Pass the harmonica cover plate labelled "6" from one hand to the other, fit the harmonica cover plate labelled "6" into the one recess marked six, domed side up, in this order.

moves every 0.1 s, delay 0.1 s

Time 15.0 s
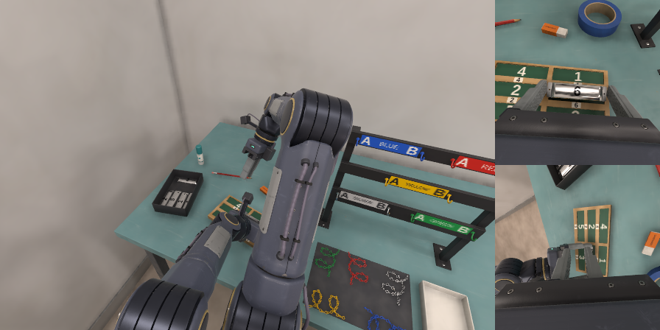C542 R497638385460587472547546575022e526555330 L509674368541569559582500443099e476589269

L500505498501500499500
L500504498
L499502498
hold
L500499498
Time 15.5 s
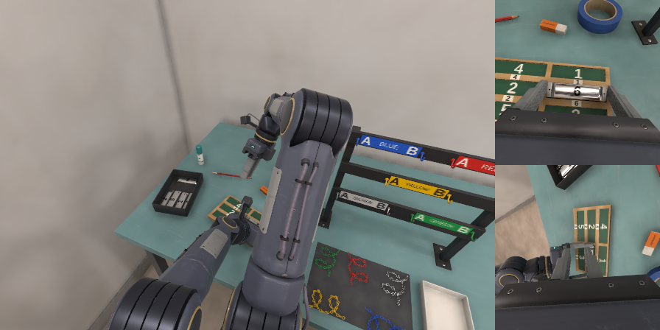C542 R497638385460587472547546575022e526555330 L509677368542568560582500443099e474590270

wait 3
L501499498500500500504
hold
hold
L500498499
L500495498
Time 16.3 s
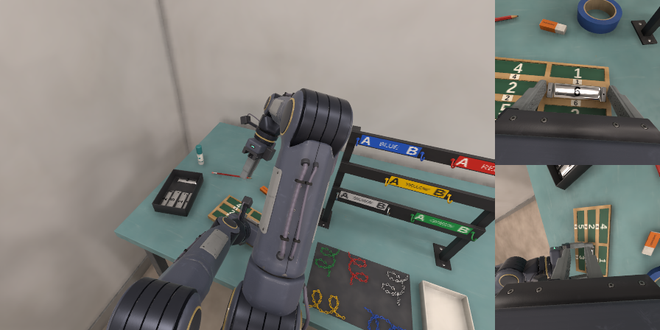C542 R497638385460587472547546575022e526555330 L509677368542568560582500443103e474590270

L500487497
L499480496
L498472492
L497468487
L496467484
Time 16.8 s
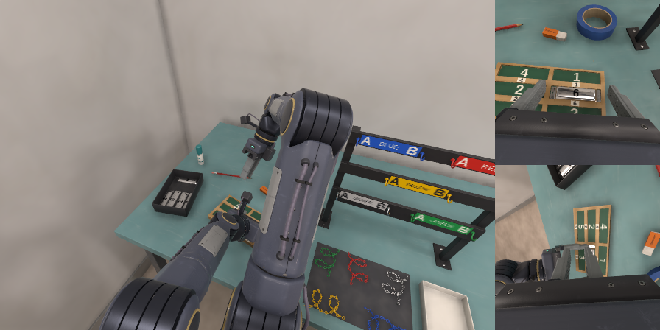C542 R497638385460587472547546575022e526555330 L508669366542568560582500443103e474584267

L495472483
L496480487
L498487491
L500494495
hold
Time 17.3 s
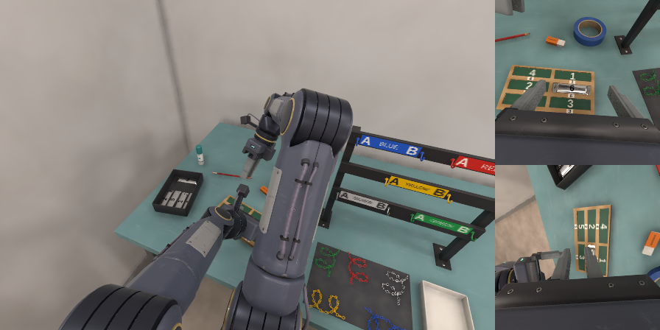C542 R497638386460587472547546575022e526555330 L506656359542568560582500443103e473571260

hold
hold
hold
hold
hold
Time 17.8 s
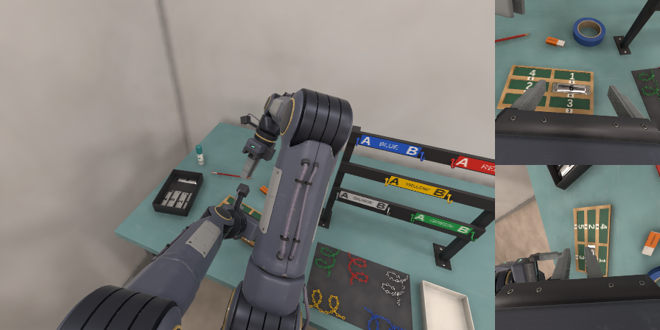C542 R497638386460587472547546575022e526555330 L507656359542568560582500443103e473571260

hold
hold
hold
